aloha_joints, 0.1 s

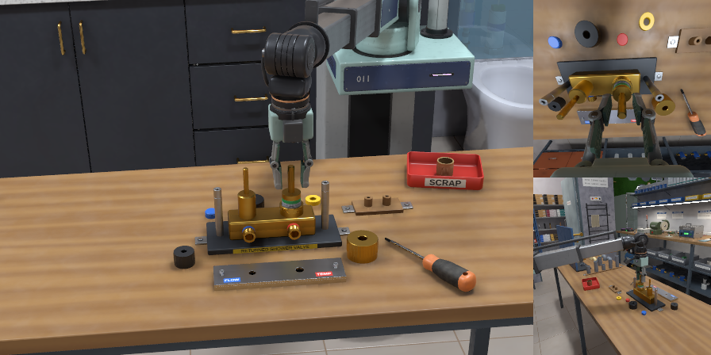R joints 23 99 199 199 0 -99 -23, 832 -327 120, 0 0 -100, 0 100 0, 34. Torso joints 503. Base. Camera 2130 -461 798, -89 6 -46, 8 100 -2
[0.396, 1.728, 0.199, 0.199, 0.001, -1.728, -0.396, 0.36, 0.503, 0.000, 0.000, 0.000]

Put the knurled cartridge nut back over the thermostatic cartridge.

[0.396, 1.759, 0.201, 0.201, 0.001, -1.759, -0.396, 0.36, 0.503, 0.000, 0.000, 0.000]
